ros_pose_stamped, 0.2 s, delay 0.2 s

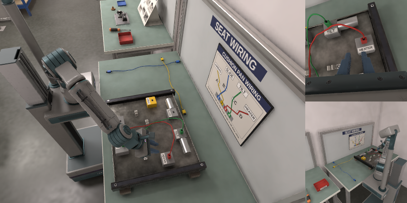R 432 -533 160, 61 -2 -79, -18 -98 -12, 24. Base. Camera 325 -874 918, 17 62 -77, 96 -27 0
pose: {position: {x: 0.4324, y: -0.5330, z: 0.1600}, orientation: {x: -0.940, y: 0.104, z: -0.324, w: 0.026}}
gripper: {position: 0.0240}
base: {forward: 0.0000, left: 0.0000, turn_left: 0.000}

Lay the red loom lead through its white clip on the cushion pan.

pose: {position: {x: 0.4509, y: -0.4688, z: 0.1922}, orientation: {x: -0.904, y: 0.384, z: -0.179, w: 0.057}}
base: {forward: 0.0000, left: 0.0000, turn_left: 0.001}
